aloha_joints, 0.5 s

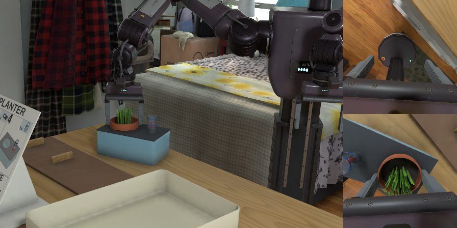R joints 40 132 -70 113 -58 20 74, 189 -586 106, 0 1 -100, 17 -99 -1, 89. L joints 151 3 -123 127 -32 34 -146, 308 -10 172, 0 0 -100, 0 -100 0, 110. Torso joints 734. Base. Camera 1684 -286 608, -95 -10 -30, -11 99 4
[2.631, 0.058, -2.145, 2.214, -0.559, 0.599, -2.556, 1.00, 0.695, 2.295, -1.221, 1.977, -1.014, 0.351, 1.284, 0.81, 0.734, 0.000, 0.000, 0.000]

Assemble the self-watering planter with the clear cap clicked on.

[2.631, 0.057, -2.145, 2.212, -0.559, 0.600, -2.557, 1.00, 0.693, 2.285, -1.227, 1.974, -1.007, 0.340, 1.288, 0.97, 0.734, 0.000, 0.000, 0.000]
